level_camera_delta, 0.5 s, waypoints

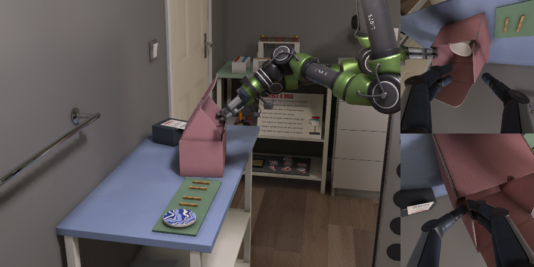R 68 549 1773, -82 48 -32, 19 -30 -93, 0, tips 0 -9 144, 12 5 145, -12 8 146. L 93 449 1538, -51 68 53, -58 18 -79, 54, tips 0 36 146, 12 -35 147, -12 -35 147. Base. Camera 702, -1 33 94, 100 2 0

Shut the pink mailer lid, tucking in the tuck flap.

R499501500500500500500t500513494i500480488m500494498 L445426547462556477500t500500500i500500500m500500501 B500500500
